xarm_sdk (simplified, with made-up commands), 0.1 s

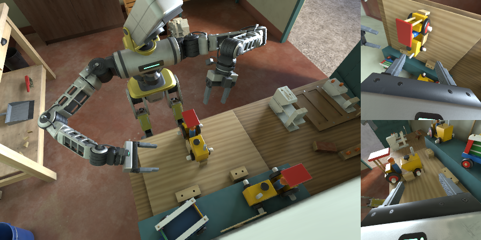R 488 -114 180, 20 88 -42, 97 -23 0, 90. L 383 191 282, 32 -35 -88, 4 93 -35, 76. Base. Camera 809 -86 918, -52 15 -84, 34 94 -5
right.set_servo_cartesian([487.6, -113.9, 180.4, -179.4, -65.1, 76.3])
right.set_gripper_position(692)
left.set_servo_cartesian([383.4, 190.6, 282.0, -158.2, 18.2, -175.5])
left.set_gripper_position(588)
base.move(0.0, 0.0, 0.0)

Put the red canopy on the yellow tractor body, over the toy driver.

finish()
